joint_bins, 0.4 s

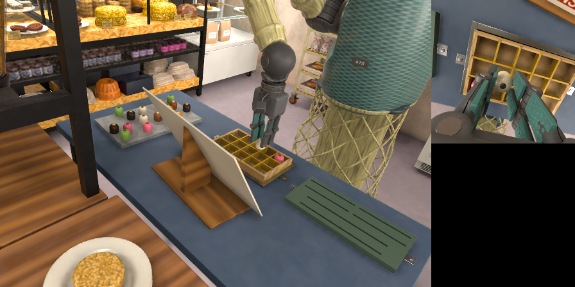R joints 124 24 41 108 -64 -53 68, 703 -84 98, 0 0 -100, -13 -99 0, 25. Torso joints 658. Camera 1456 272 586, -69 -48 -54, -61 78 10

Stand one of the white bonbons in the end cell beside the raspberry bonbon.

119 113 130 123 126 135 139 50 128
